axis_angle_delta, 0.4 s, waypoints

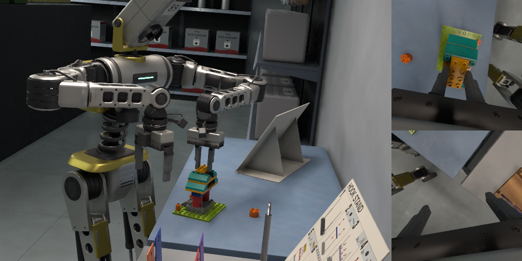R 350 -222 212, 0 0 -100, 98 -17 0, 110. L 314 78 153, 0 0 -100, -97 -23 0, 31. Base. Camera 1258 -1304 675, -56 79 -23, 80 59 7

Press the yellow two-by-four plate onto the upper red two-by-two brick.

right position: 0.0 0.0 0.0
left position: -0.1 0.0 -1.2; rotation: -0.11 -0.10 -0.99 0.2; gripper: 2.1
base: 0.0 0.0 0.0
